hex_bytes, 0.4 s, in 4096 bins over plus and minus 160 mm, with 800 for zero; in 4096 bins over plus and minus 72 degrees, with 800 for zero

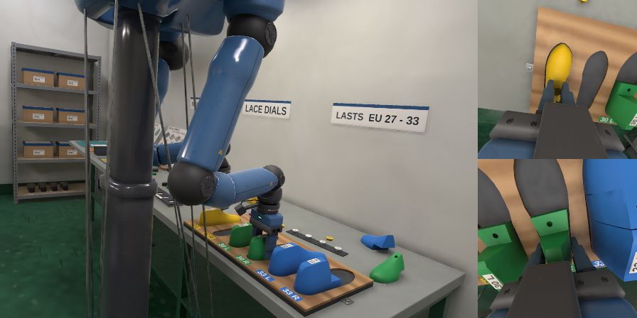R 107 403 897, -1 100 0, 56 1 -83, 51. L -28 353 1155, 12 99 8, 59 -1 -81, 16. Base. Camera 436, 1 15 99, 100 -9 0

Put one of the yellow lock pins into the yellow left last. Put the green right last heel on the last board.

7FD8008147FA8067FE4C47FB7FE80C800800800B30800800800
